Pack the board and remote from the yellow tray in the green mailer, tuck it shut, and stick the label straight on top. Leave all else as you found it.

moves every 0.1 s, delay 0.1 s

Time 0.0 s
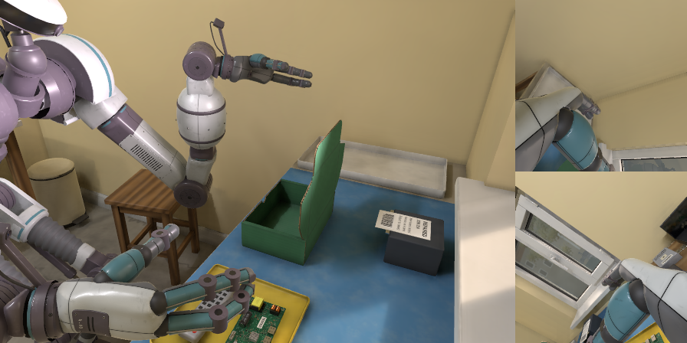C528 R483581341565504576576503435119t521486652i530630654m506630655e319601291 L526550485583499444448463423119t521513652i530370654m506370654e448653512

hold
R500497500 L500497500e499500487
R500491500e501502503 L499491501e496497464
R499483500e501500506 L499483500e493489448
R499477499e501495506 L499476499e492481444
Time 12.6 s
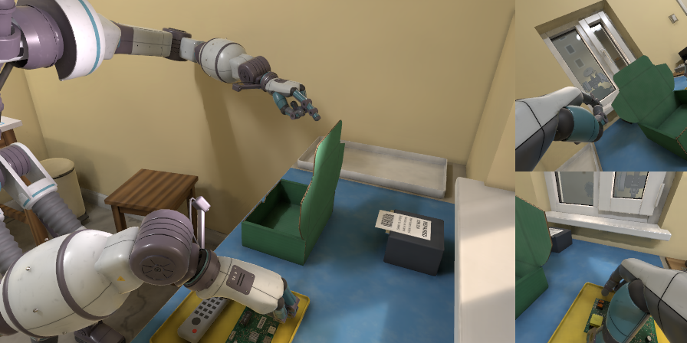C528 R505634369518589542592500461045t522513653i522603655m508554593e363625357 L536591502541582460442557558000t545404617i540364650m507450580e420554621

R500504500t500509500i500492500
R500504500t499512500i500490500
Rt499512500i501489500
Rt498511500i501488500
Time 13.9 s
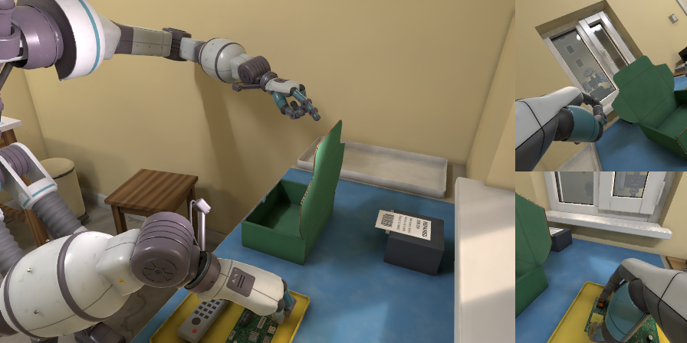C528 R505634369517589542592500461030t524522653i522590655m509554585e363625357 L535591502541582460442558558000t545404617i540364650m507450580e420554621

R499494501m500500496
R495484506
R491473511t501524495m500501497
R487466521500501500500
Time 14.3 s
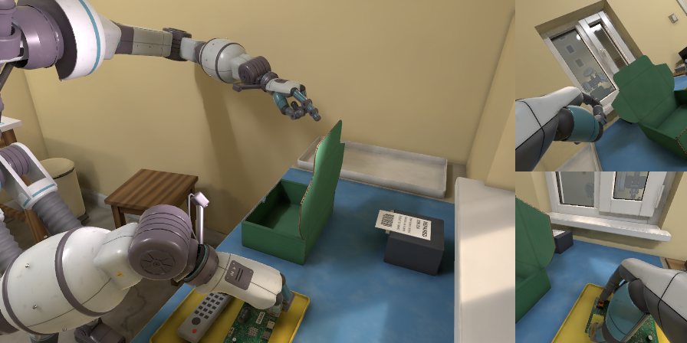C528 R503629371518589542592500461030t522522653i522590655m509554581e363625356 L536591502541582460442557558000t545404617i540364650m507450580e420554621

R486465531
R490469542500501501500m500501499
R496474548
R505481552
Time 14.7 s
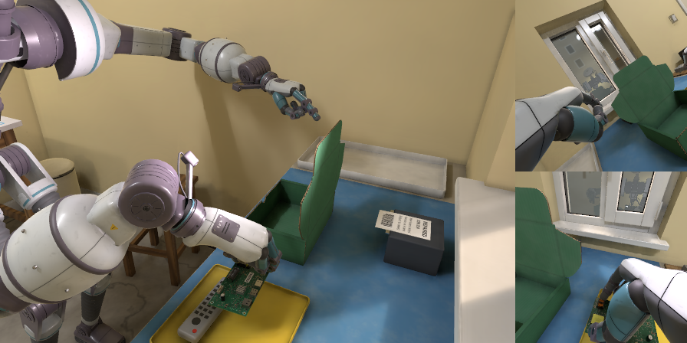C528 R499616387519589542591500459030t522522653i522590655m509556579e367626360 L535591502541582460442557558000t545404617i540364650m507450580e420554621

R512487552500501501500
R519493552
R524495552501501501500e531491515
R526497552e532479497
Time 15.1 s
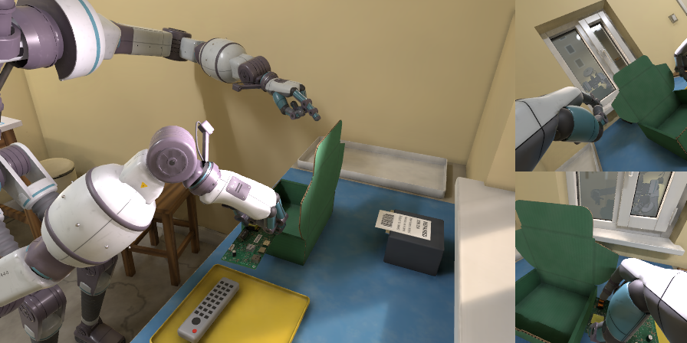C528 R505612405518589542591501458030t522522653i522590655m509556579e375626368 L535591502541582460442557558000t545404617i540364650m507450580e420554621

R526497551t503524495e533470486
R526499551500501500500e535466486
R526500550e535471499
R525501548501501500500e532483517
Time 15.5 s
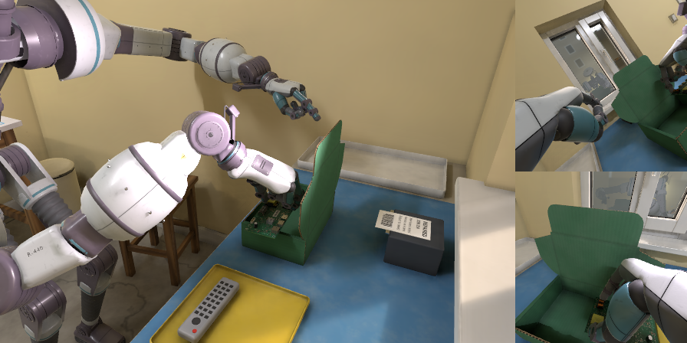C528 R517611429518589541590502457030t522522653i522590655m509556579e393613366 L535591502541582460442557558000t545404617i540364650m507450580e420554621

R522503545501501501500e527493528
R517504535e519498525
R511504523e511499517
R505503510
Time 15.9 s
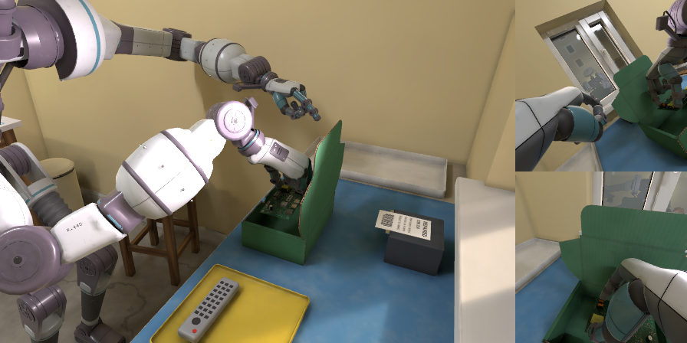C528 R524613444517589542590504456030t522522653i522590655m509556579e401611375 L536591502541582460442557558000t545404617i540364650m507450580e420554621

hold
hold
R500499500
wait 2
R501505501
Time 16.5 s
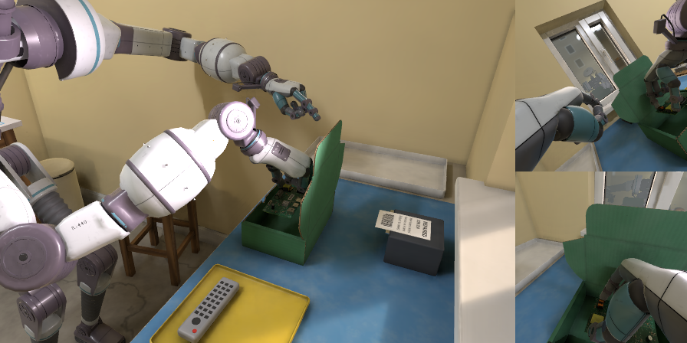C528 R525613445517589542590503456030t522522653i522590655m509556579e402611376 L536591502541582460442558558000t545404617i540364650m507450580e420554621

R502512503
R503521504
R503528504t504524495
R501532503
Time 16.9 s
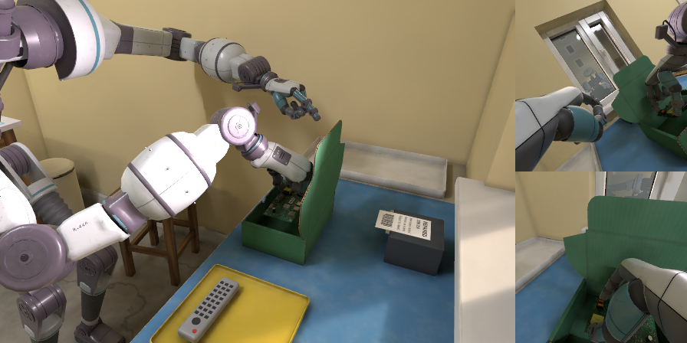C528 R526619446517589542590503456030t522522653i522590655m509556579e400613378 L535591502541582460442557558000t545404617i540364650m507450580e420554621

R500530502e490511502
R499526501e491508500
R499520501t501518497i502483497e493506500
R500512500t500506499i500494499
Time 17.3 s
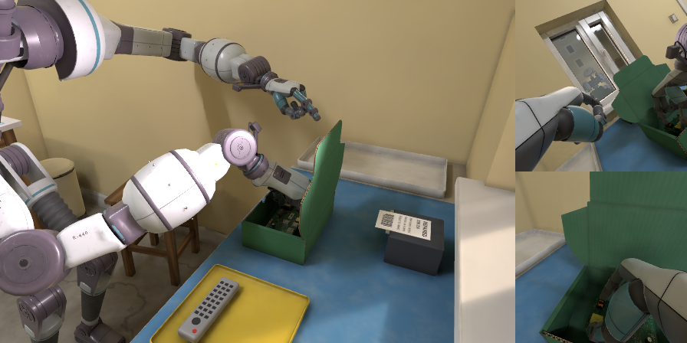C528 R526631447517589542590503456031t524522653i522590655m509556579e397617379 L535591502541582460442557558000t545404617i540364650m507450580e420554621

R500507500t500499500i500501500
hold
Rt500499500i500501500
hold
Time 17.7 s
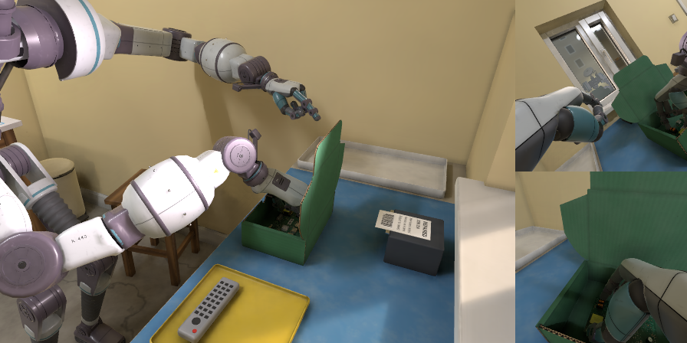C528 R526634447517589542590503456033t524520654i522592655m509556579e396617379 L536591502541582460442558558000t545404617i540364650m507450580e420554621

Rt500497500i500502500
Rt500496500i500504500
hold
Rt499500500i500503500m500499506
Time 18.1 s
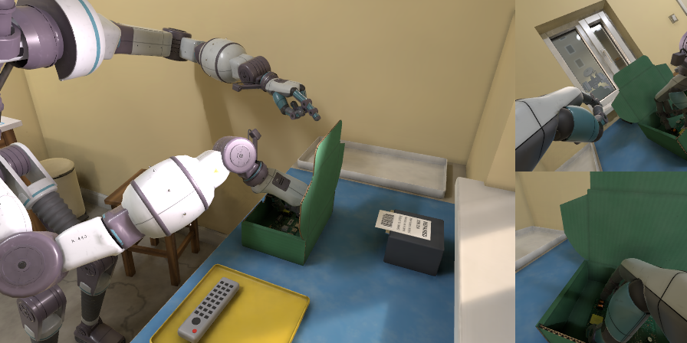C528 R526634447517589542590503456038t524517654i522595655m509556579e396617379 L535591502541582460442558558000t545404617i540364650m507450580e420554621

R500496499t499502500m500498509
R499491497t498503500m500498509
R499482493m500500507
R497475488m500501505
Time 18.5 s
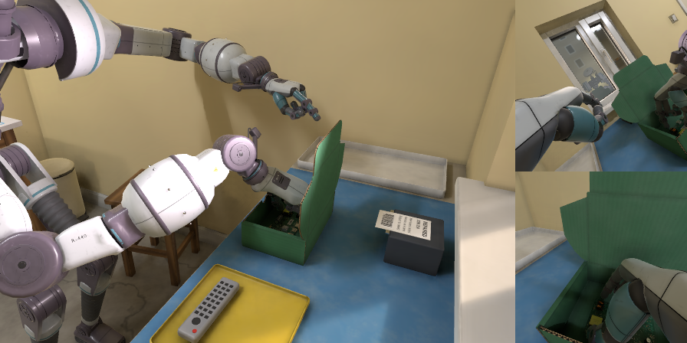C528 R525631446517589542590503456036t522518653i522597655m509554588e396617378 L536591502541582460442558558000t545404617i540364650m507450580e420554621

R493468482499497499500
R489467477497494499500m500500502e499485472
R484471470493488498500
R479477466490483497500
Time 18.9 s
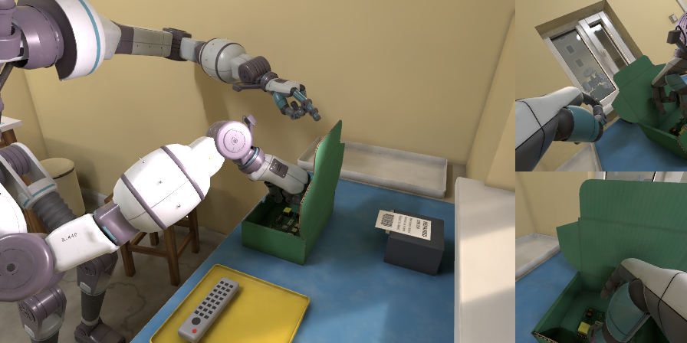C528 R522619439517590540592500461036t522519653i522597655m509554593e396611368 L535591502541582459442558558000t545404617i540364650m507450580e420554621

R475485462488479496500
R472489461487476496500
R471493460486475495500e473477449
R471495460486474495500
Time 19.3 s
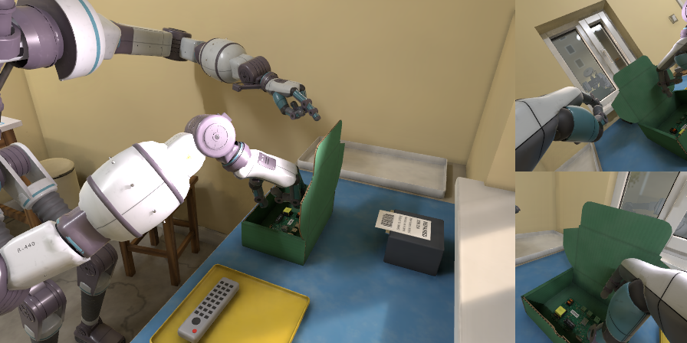C528 R512613423512595527599490491036t522519653i522597655m509554593e386604348 L535591502541582459442558557000t545404617i540364650m507450580e420554621

R471498459486474496500
R472500459486474496500
R472504459485474496500
R472507459485474495500
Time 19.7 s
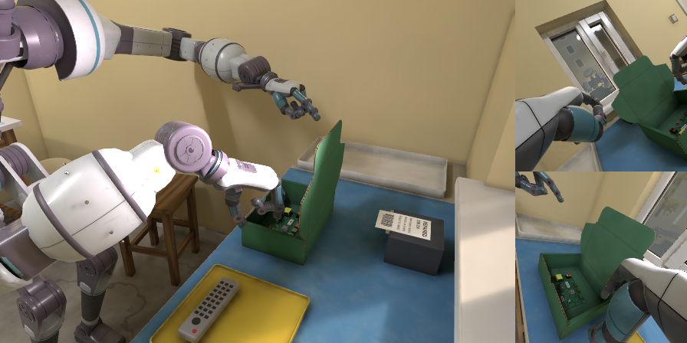C528 R500612405513599511594484530036t522519653i522597655m509554593e374594331 L535591502541582459442558557000t545404617i540364650m507450580e420554621

R472510459486474496500
R472510458486475496500
R473509458486475496500
R473510459486475496500
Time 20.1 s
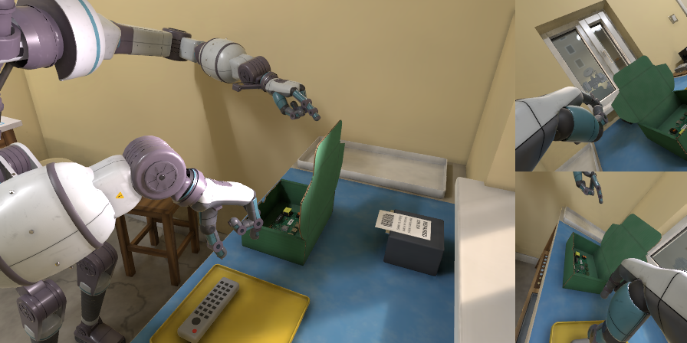C528 R490615390519598497579487560036t522519653i522597655m509554593e363588322 L535591502541582459442558557000t545404617i540364650m507450580e420554621

R475509463487477496500
R478508469489480497500e476484485
R484506477492486498500
R491504484495491499500
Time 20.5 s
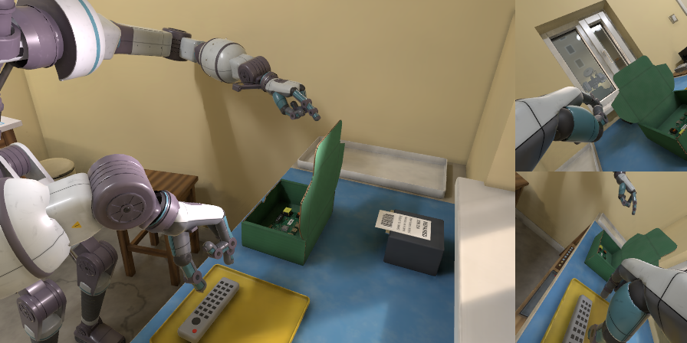C528 R479619373529595486553497585036t522519653i522597655m509554593e350580314 L535591502541582459442558558000t545404617i540364650m507450580e420554621

R495503493
R499501497499498501500
R500501500
R500501500500500500500
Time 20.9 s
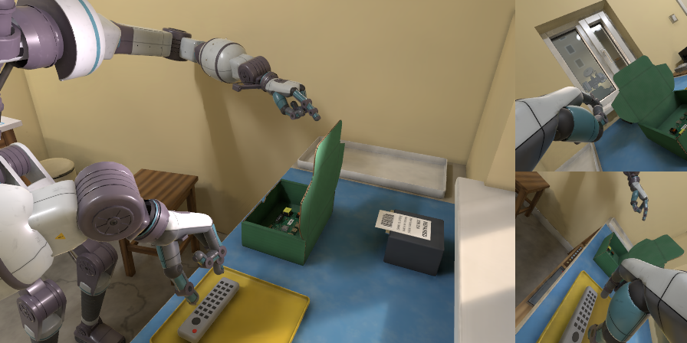C528 R478619370530594484547499588036t522519653i522597655m509554593e349580313 L535591502541582460442558558000t545404617i540364650m507450580e420554621

hold
R500500500
hold
Rt499493501i500510499m500502506
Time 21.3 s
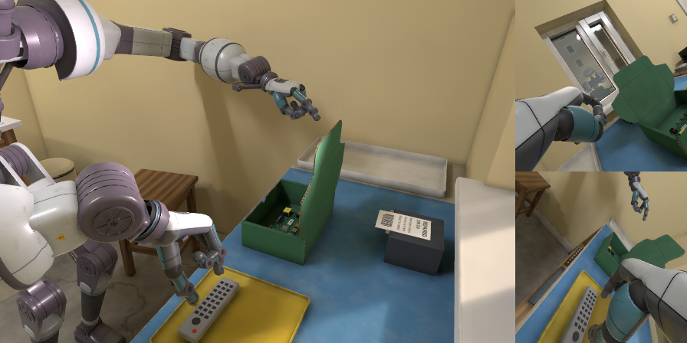C528 R478620370531594484547499588036t522519653i522597655m509554593e348580313 L535591502541582460442558558000t545404617i540364650m507450580e420554621

Rt498473499i502527495m498516528
Rt499454490i505545486m497557546
Rt498449480i507550479m497588535
Rt499464480i506534482m499581511
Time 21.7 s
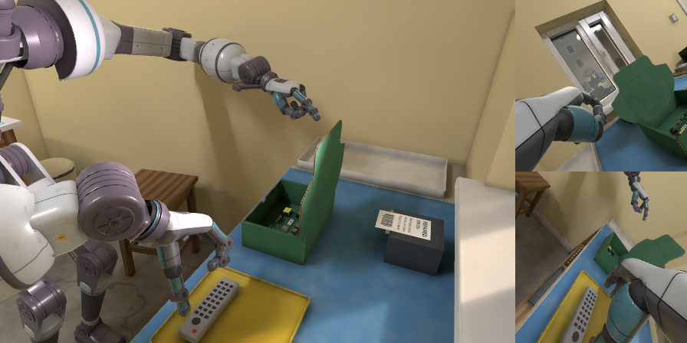C528 R478620370530594484547499588119t520475646i526642642m505606641e348580313 L535591502541582460442558558000t545404617i540364650m507450580e420554621

Rt499481484i504518488m501547494
Rt502493492m501522492
Rm500511495
hold
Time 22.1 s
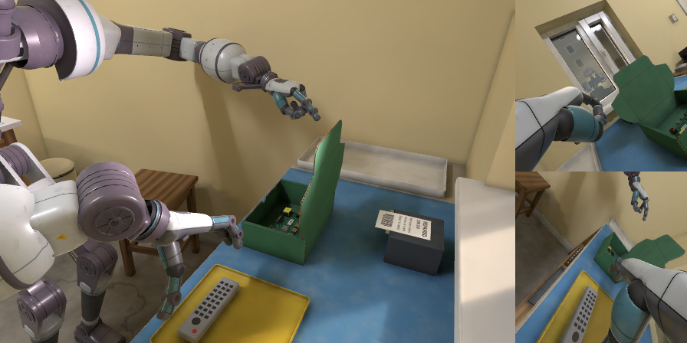C528 R478620370530594484547499588119t520456631i530659631m506656634e348580313 L535591502541582460442558558000t545404617i540364650m507450580e420554621

Rt501502501i500499502m500500502
R500502500t500505504i500495505m500496505
R500504500t500505504m500495505
R500508501t500505504i500494505m500494505
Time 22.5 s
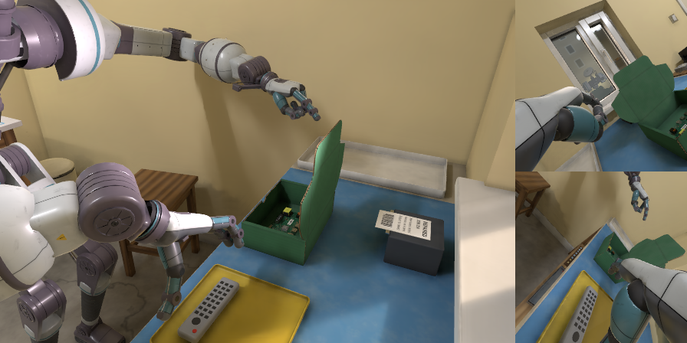C528 R478620370530594484547499588119t521459633i530657634m506657636e348580313 L535591502541582460442558558000t545404617i540364650m507450580e420554621

R501511501t500504506i500495505m500494505
R501514501i500495504
R501515501499500500500t500503503i500499500m500499500
R500517501t500503501i500497501m500498500
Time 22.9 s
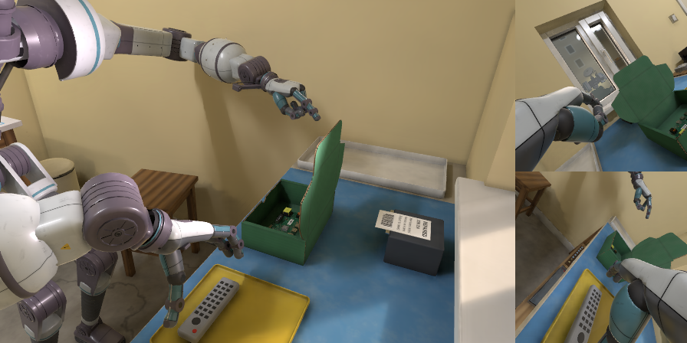C528 R478625371530594484547499588119t521464639i530650639m506650641e348582314 L535591502541582460442557558000t545404617i540364650m507450580e420554621

R500517500t500499499i500500501m500500501
R500517500t500501501i500501500m500500501
R501516500t500506503i500497501m500498501
R500513500t500502501i500498502m500497502
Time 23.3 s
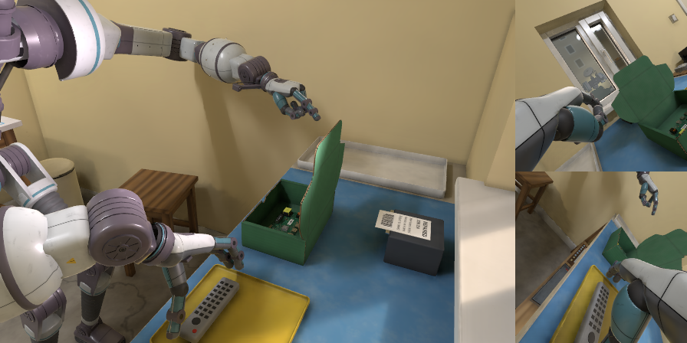C528 R478632371530594484547500588119t521465640i530650639m506650641e348585315 L535591502541582460442558558000t545404617i540364650m507450580e420554621

R500509500t500504502i500495505m500494505
R500504500t500506504i500493507m500492507
R500502500t500508505i500489507m500490507
Rt500507504i500488507m500489507
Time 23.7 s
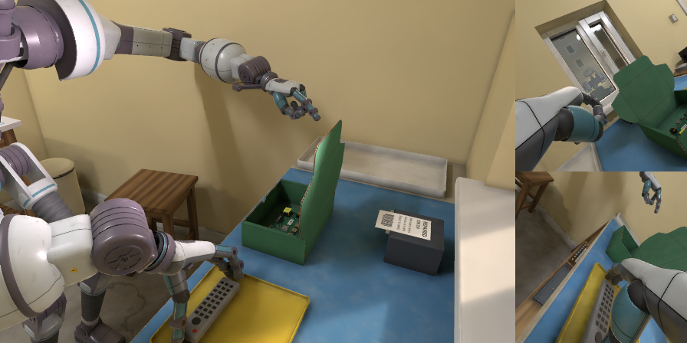C528 R478635371530594484547500588119t521473644i530642646m506642648e347586316 L535591502541582460442558558000t545404617i540364650m507450580e420554621

Rt500499499i500497501m500499500
Rt500505501i500493502m500498499
Rt500515505i500489503m500496499
Rt500518506i500487504m500494500
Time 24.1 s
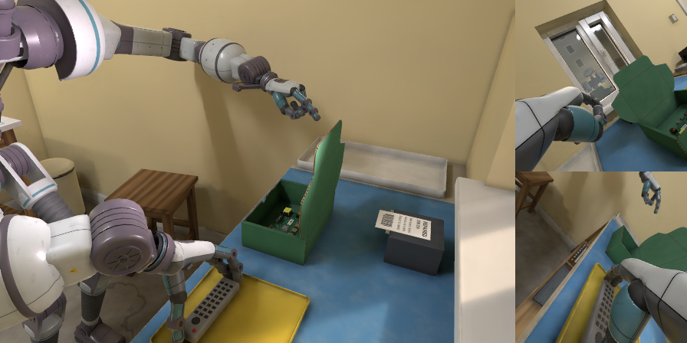C528 R478635371530594484547500588119t522473644i530640647m506640649e347586316 L535591502541582460442558558000t545404617i540364650m507450580e420554621

Rt500518506i500484506m500491503
R500499500t499520506i500483506m500490503
R501496500
R501491501
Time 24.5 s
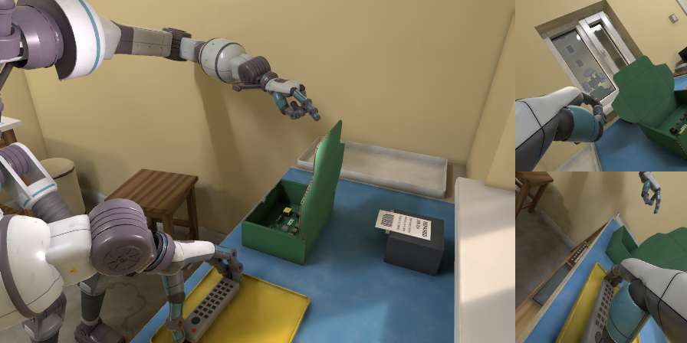C528 R478635371530594484547500588119t522474645i530640648m506639649e347586316 L535591502541582460442558558000t545404617i540364650m507450580e420554621

R504480503e508490497
R507471506
R514466513
R521468522500499501500
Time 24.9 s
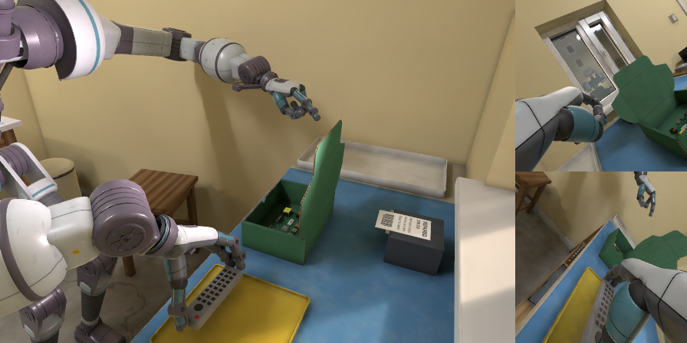C528 R481624373530594484547500588119t522474645i530640648m506639649e352583315 L535591502541582460442557558000t545404617i540364650m507450580e420554621

R528472530
R532479537
R534486541
R535489542e546499522
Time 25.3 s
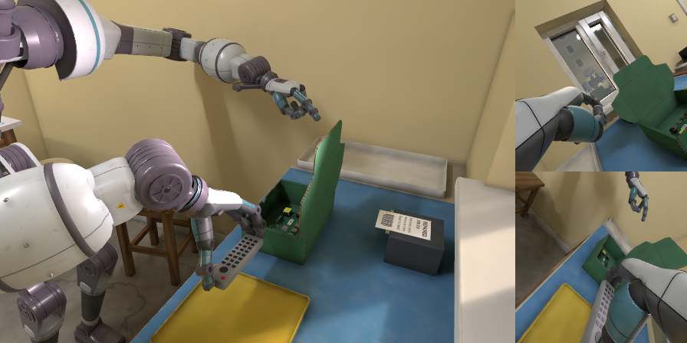C528 R494615388530594484547501588119t522474645i530640648m506639649e370582322 L536591502541582460442557558000t545404617i540364650m507450580e420554621

R535494542500499500500
R536496542
R536499543500499499500
R536498543
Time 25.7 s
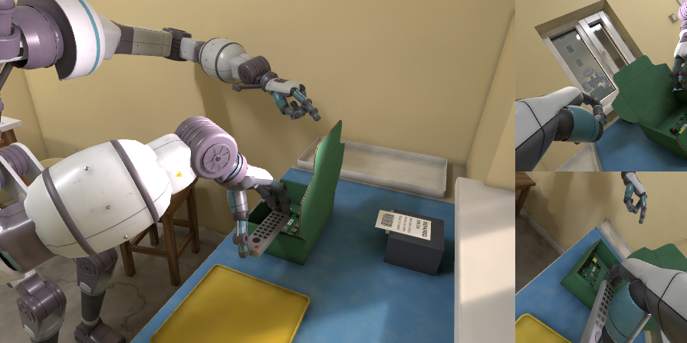C528 R509614405529594484546501589119t522474645i530640648m506639649e389582333 L536591502541582460442557558000t545404617i540364650m507450580e420554621

R536499543500499499500
R536499542e538496533
R533502541e535495533
R530502538
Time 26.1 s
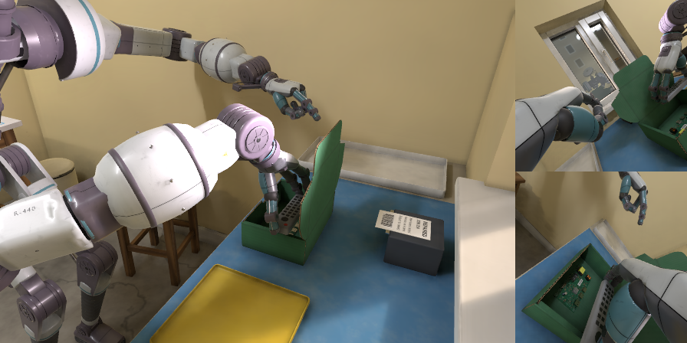C528 R523614423529594484545501589119t522474645i530640648m506639649e405581348 L536591502541582460442557558000t545404617i540364650m507450580e420554621

R522503529
R514503519
R506502508
R502500502
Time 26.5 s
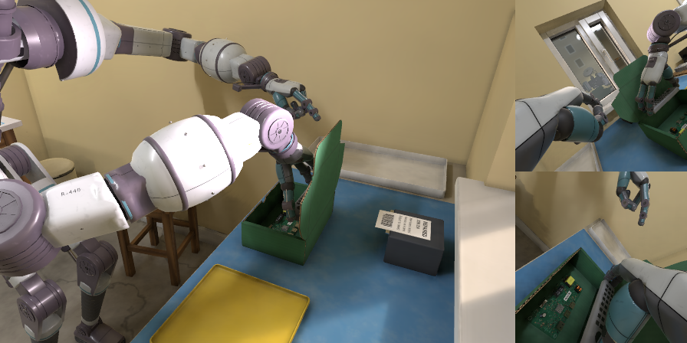C528 R530615432529594484545501589119t522474645i530640648m506639649e412581356 L536591502541582460442557558000t545404617i540364650m507450580e420554621

hold
hold
R500504500500499500500
R501509500
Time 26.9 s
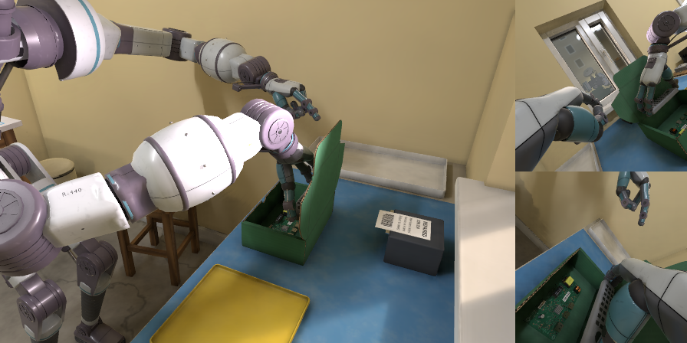C528 R530615432530594484545501589119t522474645i530640648m506639649e412581356 L535591502541582460442558558000t545404617i540364650m507450580e420554621

R503517500t499521506i500484506m501491502
R504523500501500499500
R504527500
R503528499
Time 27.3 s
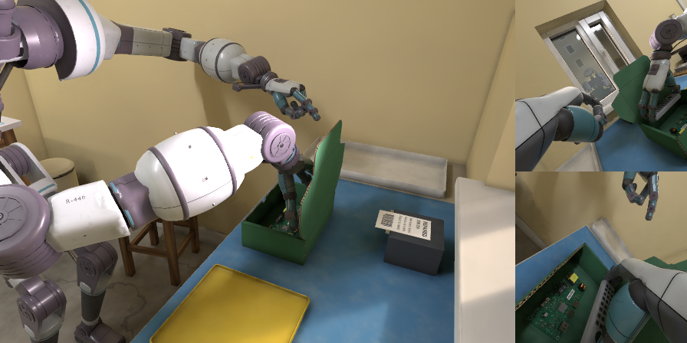C528 R532624432530594485544500590119t521475645i531640648m506640649e411585358 L536591502541582460442557558000t545404617i540364650m507450580e420554621

R503526499
R501523499
R501516500e498504501
R500512500t501517506i499488504m500493501
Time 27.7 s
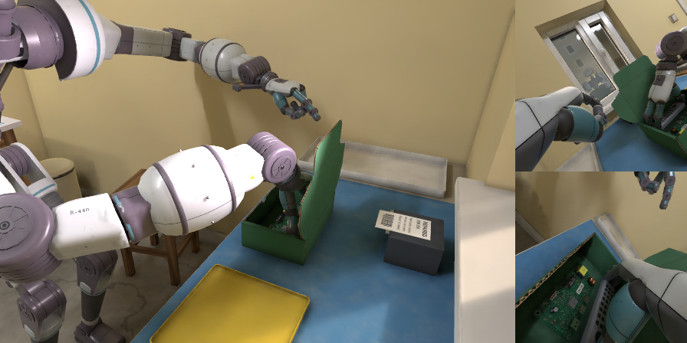C528 R532633432531594485544500590119t521475645i531640648m506640649e409589360 L536591502541582460442557558000t545404617i540364650m507450580e420554621

R500506500t499505502i500496502m500498501
R499503500t500500499i500501500m500501500
R500501500t499500499i500501499m500501499
Rt498499500m500501499
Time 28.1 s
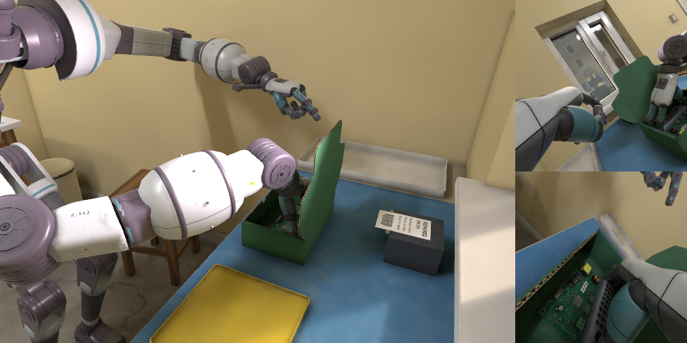C528 R532635432531594485544499590119t522473644i531643647m506641649e409589360 L535591502541582460442558558000t545404617i540364650m507450580e420554621

Rt500499500i500500499m500501499
Rt501497498i500502498m500503498
Rt500494496i500507494m500506495
Rt497495496i500506495
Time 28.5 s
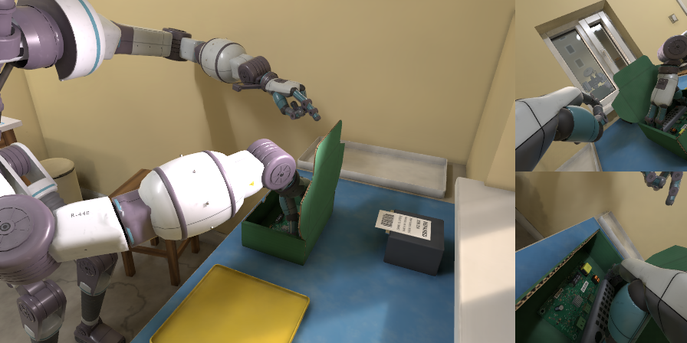C528 R532635432531594485544500590119t522469642i531645644m506645646e409589360 L535591502541582460442558558000t545404617i540364650m507450580e420554621

Rt500498499i499503498
R500499500t501502500i499499500
R499495500t502502501m499500500
R499489500
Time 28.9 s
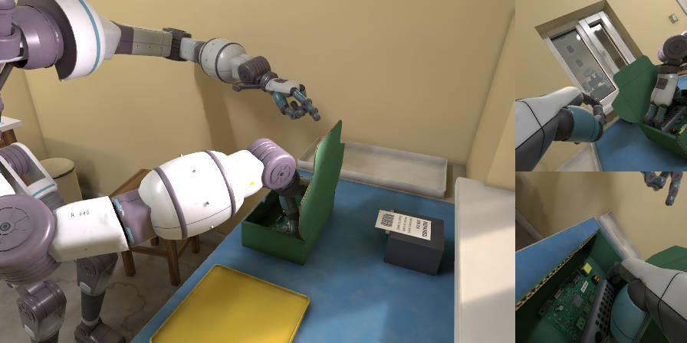C528 R532634432531594485544500590119t522471642i530647642m506648644e409589360 L536591502541582460442557558000t545404617i540364650m507450580e420554621

R497477501
R495466503t500502502i500500501m500497502
R493457503501501500500t500506504i500496503m500494504
R491453504502504501500t500510506i500493506m500491506
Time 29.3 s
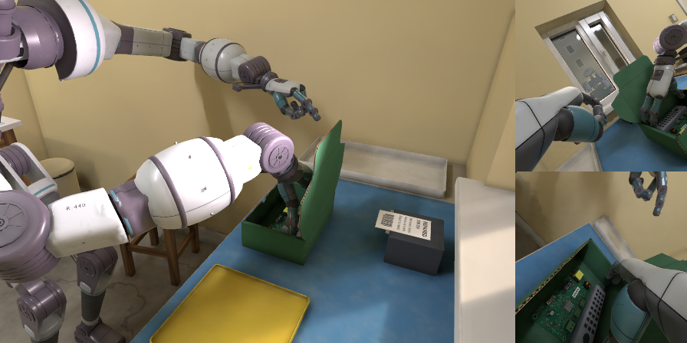C528 R530622432531594486545499589119t522471643i530646643m506645645e410585357 L536591502541582460442558558000t545404617i540364650m507450580e420554621

R490456504505510502500t500510506i500490507m500490507e501485490
R490461503507514503500i500489507m500489506
R490466502509517504500i500488506m500489505
R489468501510519504500t500504502i500489505m500489503
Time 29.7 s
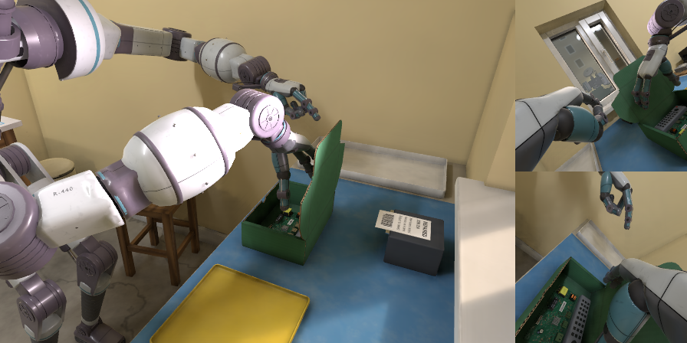C528 R526605434525596489560493579119t522481649i530633652m506632653e410580353 L535591502541582460442558558000t545404617i540364650m507450580e420554621

R489469501510520503500t500506503i500489503m500489501
R489469501510520503500t500508503i500491501m500489500
R489469502510520504500t500510503i500492501m500489500
R490469502510520504500t500511502i500492500m500490500
